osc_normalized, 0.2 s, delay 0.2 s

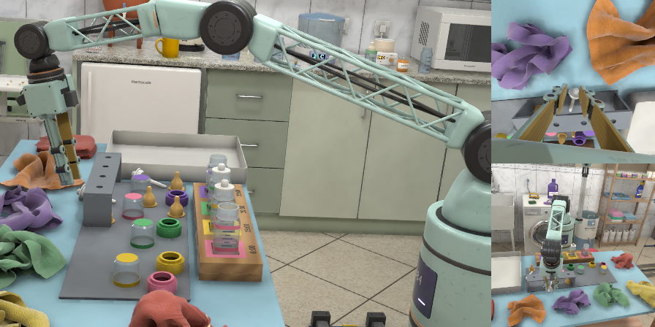R 1000 -255 76, -23 5 -97, -24 -97 0, 34. Base. Camera 732 1453 683, -10 -95 -31, -99 8 8

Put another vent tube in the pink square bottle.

[0.002, 0.001, 0.002, 0.000, 0.000, 0.000, 0.61, 0.000, 0.000, 0.000]
